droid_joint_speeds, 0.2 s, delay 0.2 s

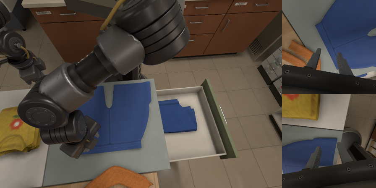R joints 115 13 -127 114 -53 10 53, 465 -128 1002, 0 0 -100, -72 -70 0, 45. L joints 105 9 -127 73 -60 24 54, 620 157 986, -1 0 -100, -98 20 1, 45. Torso joints 793. Base. Camera 652 338 1523, -44 -12 -89, -31 95 3

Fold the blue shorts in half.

[-0.23, -0.04, 0.07, 0.01, -0.08, -0.21, -0.65, 0.59, -0.11, -0.17, -0.12, -0.24, 0.12, 0.09, -0.55, 0.59, -0.001, 0.000, 0.000, 0.00]
